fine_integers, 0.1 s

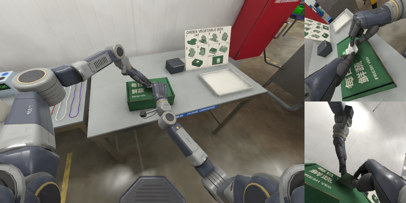R 601 -8 134, 84 17 -51, 51 6 86, 0, tips 16 43 124, 16 53 125, 6 45 63, -10 43 56, -22 42 51. L 624 108 106, -8 22 -97, -34 91 23, 30, tips 55 -104 74, 26 -141 100, 5 -155 100, -18 -145 97, -40 -123 85. Base. Head 0 50. Camera 111 0 588, 64 0 -77, 0 -100 0
60123,-771,13415,15002,17530,10341,0,1592,4267,12351,1650,5313,12462,648,4475,6314,-1007,4333,5575,-2212,4153,5064,62437,10814,10571,5475,-30324,-3551,2968,5518,-10370,7426,2598,-14137,9975,536,-15539,9970,-1787,-14514,9737,-3959,-12261,8541,0,0,0,5,8714

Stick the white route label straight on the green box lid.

60119,-724,13454,14998,17528,10349,0,1843,5218,12019,1862,4083,11937,645,4470,6295,-1036,4270,5604,-2148,4153,5138,62317,11264,9516,5466,-30262,-3694,2873,5471,-10389,7445,2723,-14324,9690,432,-15382,10184,-1784,-14512,9740,-3956,-12263,8538,6,1,-1,0,8694
